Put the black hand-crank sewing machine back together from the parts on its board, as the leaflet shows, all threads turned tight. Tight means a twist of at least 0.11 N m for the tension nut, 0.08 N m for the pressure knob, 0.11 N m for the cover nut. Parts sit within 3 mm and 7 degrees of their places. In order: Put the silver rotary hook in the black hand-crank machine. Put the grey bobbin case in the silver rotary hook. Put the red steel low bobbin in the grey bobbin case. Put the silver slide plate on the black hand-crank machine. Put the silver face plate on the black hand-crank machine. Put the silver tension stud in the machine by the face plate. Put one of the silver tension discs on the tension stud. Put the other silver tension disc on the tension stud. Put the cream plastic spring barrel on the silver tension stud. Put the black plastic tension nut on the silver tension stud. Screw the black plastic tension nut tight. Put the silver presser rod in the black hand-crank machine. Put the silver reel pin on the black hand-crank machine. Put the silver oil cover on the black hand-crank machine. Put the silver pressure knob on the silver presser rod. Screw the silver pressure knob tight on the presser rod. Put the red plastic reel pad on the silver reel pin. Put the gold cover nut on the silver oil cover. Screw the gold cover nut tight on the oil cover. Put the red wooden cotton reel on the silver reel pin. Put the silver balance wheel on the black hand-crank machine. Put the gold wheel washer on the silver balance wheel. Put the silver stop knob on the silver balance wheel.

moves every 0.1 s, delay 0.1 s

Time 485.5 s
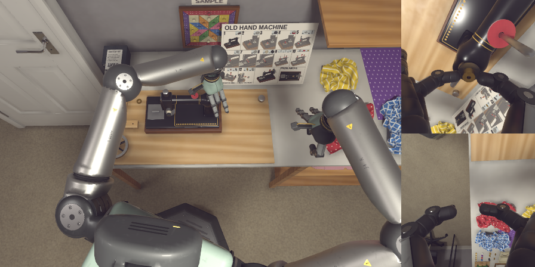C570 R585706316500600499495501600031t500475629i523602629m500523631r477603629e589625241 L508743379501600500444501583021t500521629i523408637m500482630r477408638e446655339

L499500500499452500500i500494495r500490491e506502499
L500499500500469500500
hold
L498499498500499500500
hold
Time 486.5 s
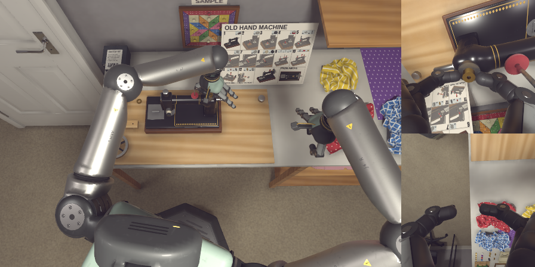C570 R585706316500600499495501600031t500475629i523602629m500523631r477603629e589625241 L508744379501600500406501534018t500519629i523398629m500483631r477402633e446655339

L499499499500514499500t500501500m500505500
L499499499500521499500t500499499i500501501m500504498r500496496
L499500499501530500500t500497497i500505505m500507495r500498499
L498500498501541500500t500494496i500506505m500510493r500502502e506489494
L498499498500550499500i500506505m500509495r500505504e504491495
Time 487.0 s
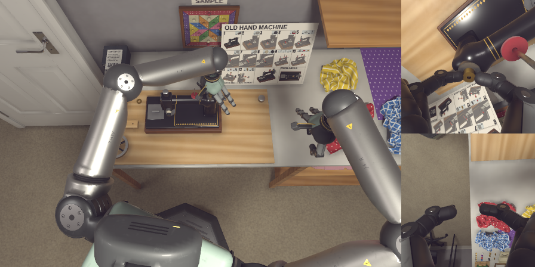C570 R585706316500600499495501600031t500475629i523602629m500523631r477603629e589625241 L508744379501600500428501569013t500518629i523400631m500487630r477402633e447653338

L497498498500553499500t500493497i500506505m500509496r500507505e503497498
L497499499501555499500i500506505r500506505e502500500
L497499499501555499500i500507505e502502501
L497499499501555500500r500505503e502504501
L497499499500555500500
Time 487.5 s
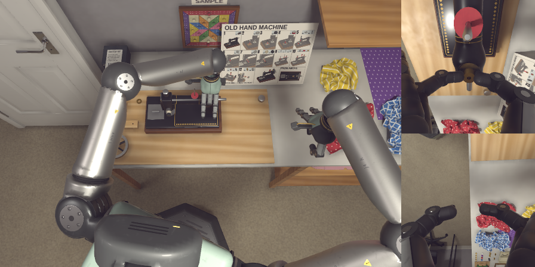C570 R585706316500600499495501600031t500475629i523602629m500523631r477603629e589624241 L508744379501600500520500598012t500517628i523409639m500487630r477409639e447650337

L497499499500550499500i500503502r500504502e503502500
L498499499501532499500i500503502r500504502
L498499499501512500500r500504502
L498499499500502500500r500505502
hold
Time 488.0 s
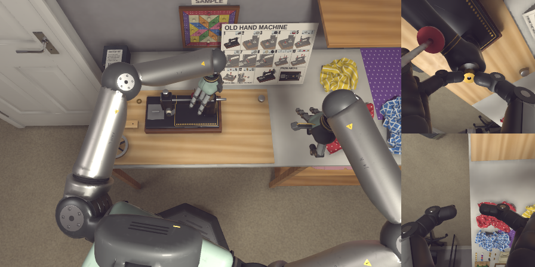C570 R585706316500600499495501600031t500475629i523602629m500523631r477603629e589625241 L507744379501600500571500570012t500517628i523414642m500487630r477416642e447650337

Lr500504502
Lt500495498m500507497
L498499499500496500500t500498499m500502499r500499500
L498499499500492500500t500501500m500499500r500498499
L498499499500484500500
L498499499500475500500t500501500m500499500
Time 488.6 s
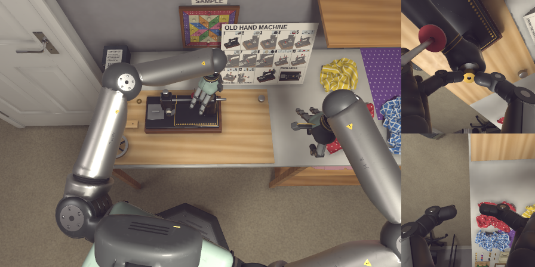C570 R585706316500600499495501600031t500475629i523602629m500523631r477603629e589625241 L507744379500600500567500574013t500518629i523414642m500487630r477419644e447650337

L499500499500465500500
L499500498500456500500t500502499m500498499
L500499498500452500500t500503499m500498499
L500499499500451500500e504508502
L500499499500451501500t500501500i500495496m500498500r500493496e506503499
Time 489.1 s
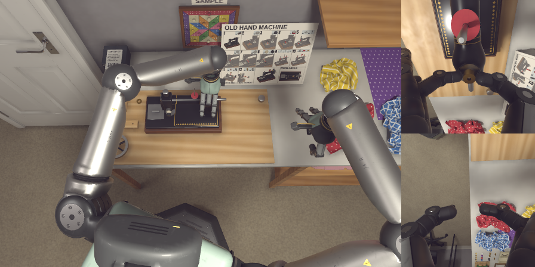C570 R585706316500600499495501600031t500475629i523602629m500523631r477603629e589625241 L508744379501600500505500600018t500520628i523414642m500484630r477418643e445655339

L500499499500452501500t500499501i500491494m500498501r500487492e506500498
L500499499499452500500i500487491r500485490e505501499
L500499500499451500500i500490492r500488491e504503499
L499500500500451500500i500494495r500491493e505501499
L499499499500455500500
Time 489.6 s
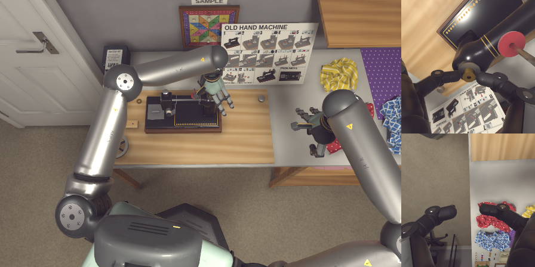C570 R585706316500600499495501600031t500475629i523602629m500523631r477603629e589625241 L508744379501600500423501564020t500520629i523403634m500482630r477404634e446655339

L499499499500471500500i500493494r500496497
Li500496496
Li500496497
hold
Lt500498500m500502500
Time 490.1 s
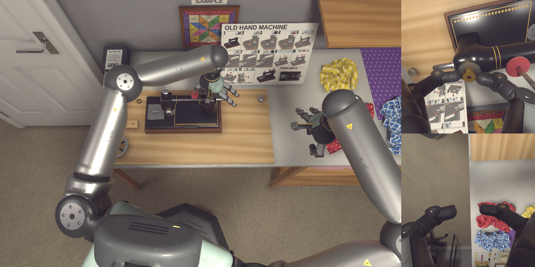C570 R585706316500600499495501600031t500475629i523602629m500523631r477603629e589625241 L508744379501600500403501526020t500520629i523399630m500482630r477398629e446656339

L498498498500503500500t500495500m500505500
L498498498500507500500
L499498499500510500500t500501500m500505500
L499499499500513500500t500499498m500503498
L499499499500516500500t500493495i500504504m500512493r500504504
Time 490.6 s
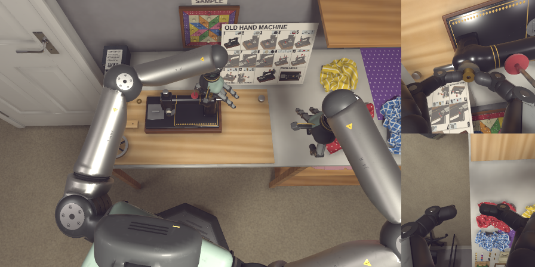C570 R585706316500600499495501600031t500475629i523602629m500523631r477603629e589625241 L508743379501600500406501534015t500518630i523398629m500485631r477398629e446656339

L499499498500519500500t500487492i500506505m500519487r500506505
L498499498500520499500t500486492i500506505m500520486r500506505
L498499498500519499500t500489495i500506505m500516491r500506505
L498498498501519500500t500493497i500506505m500510495r500506505e504495497
L498498498501519500500i500507505r500507505
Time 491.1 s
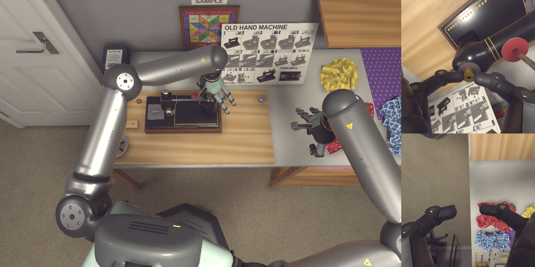C570 R585706316500600499495501600031t500475629i523602629m500523631r477603629e589625241 L508744379501600499423501564012t500517628i523404634m500487630r477404634e446654339

L498499498500518500500t500492496i500506504m500512493r500506504
L498499498500517500500t500490495m500514491
L498499498500517500500t500489494i500504503m500516490r500504503
L498499498500518499500t500488493i500505503m500518488r500505503
L498499498500518499500t500487493i500503502m500520487r500503502
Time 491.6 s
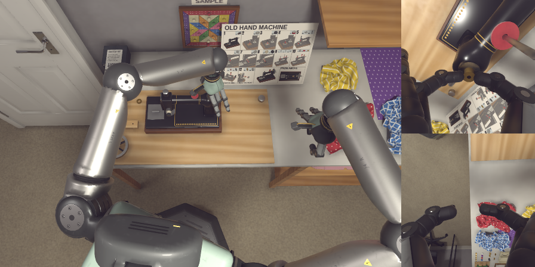C570 R585706316500600499495501600031t500475629i523602629m500523631r477603629e589625241 L508744379501600500449501586012t500517629i523411640m500487630r477411640e447651337

L498499498501517500500t500486492i500500499m500521486r500500499
L497499498501518500500i500500499r500500499
L497499498500518500500i500501500r500501500e502502500
L497499498500518500500i500505503r500505503
L497499498500517500500i500506503r500506503
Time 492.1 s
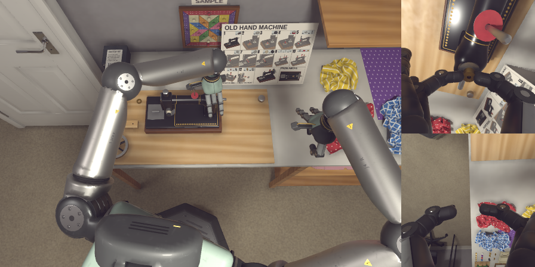C570 R585706316500600499495501600031t500475629i523602629m500523631r477603629e589624241 L508744379501600500484500599012t500517629i523415642m500487630r477415642e447650337

L497499498500517500500e501505501
L497499498501518499500
L497499498501517499500i500502501r500502501
L497499499500517500500e504503500
L497499499500518500500
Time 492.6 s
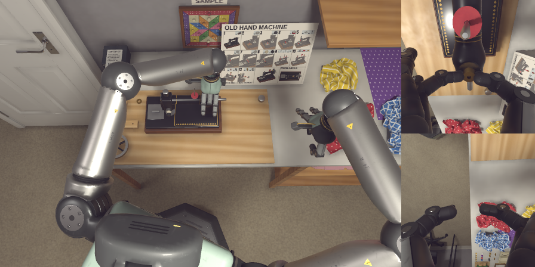C570 R585706316500600499495501600031t500475629i523602629m500523631r477603629e589625241 L508744379501600500514500599012t500517629i523421645m500487630r477421645e446650337

L497499499500518500500
L497499499500517500500e502503500
L497499499501516499500
L497499499501510499500
hold
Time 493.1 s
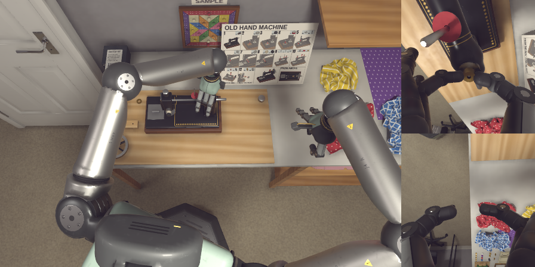C570 R585706316500600499495501600031t500475629i523602629m500523631r477603629e589624241 L508744379501600500547500588012t500517629i523422645m500487630r477422645e446649337

L497499499500500500500
hold
L497499499500499500500t500489495m500517490
L497499499500496500500t500496498m500506497
L497499499500492500500t500501500m500500501
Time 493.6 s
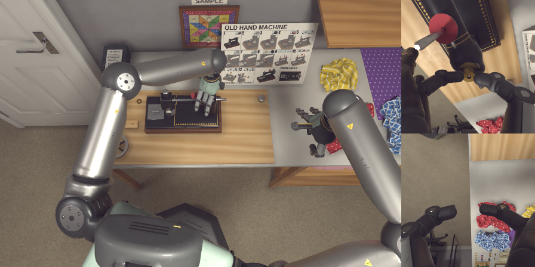C570 R585706316500600499495501600031t500475629i523602629m500523631r477603629e589624241 L508744379501600500548500588012t500517629i523422645m500487630r477422645e447649337

L498499499500484500500m500499500
L498499499500475500500t500501500
L498500499500465500500m500499499
L499499499500458500500t500503499m500497499
L500499499500456500500
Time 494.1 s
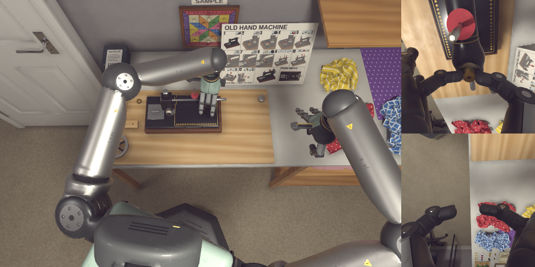C570 R585706316500600499495501600031t500475629i523602629m500523631r477603629e589624241 L507743379501600500513500599015t500519629i523422645m500486631r477422645e446652338

L500499499500455500500m500498500e504507501
L499499499499454501500t500501500i500492496m500498500r500492496
L499499499499455501500t500499500i500486492r500486492e506503499
L500500499500455500500i500483489r500483489e505500499
L500499500500459500500i500487491r500487491e504498498
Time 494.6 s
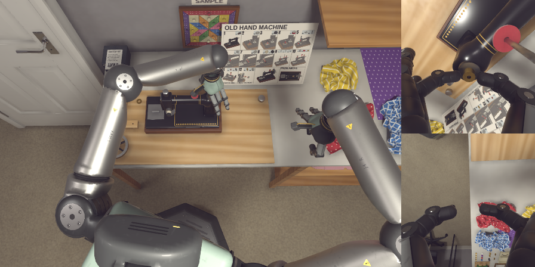C570 R585706316500600499495501600031t500475629i523602629m500523631r477603629e589625241 L508743379501600499435501576021t500521628i523416642m500482630r477416642e446656339

L499499499500474500500t500499501i500489492r500489492
L498499499500490500500
Li500494496r500494496
hold
L499499499500501500500t500498500m500501501
